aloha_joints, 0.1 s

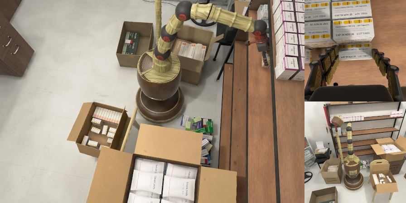R joints 7 12 1 85 3 52 -7, 719 -77 1137, 50 -2 -87, -3 -100 1, 80. Torso joints 36. Base. Camera 212 -1007 2323, -12 39 -91, 98 18 -5
[0.131, 0.203, 0.016, 1.485, 0.056, 0.914, -0.125, 0.61, 0.036, 0.000, 0.000, 0.000]

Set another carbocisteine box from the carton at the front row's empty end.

[0.128, 0.203, 0.022, 1.492, 0.052, 0.899, -0.122, 0.69, 0.036, 0.000, 0.000, 0.000]
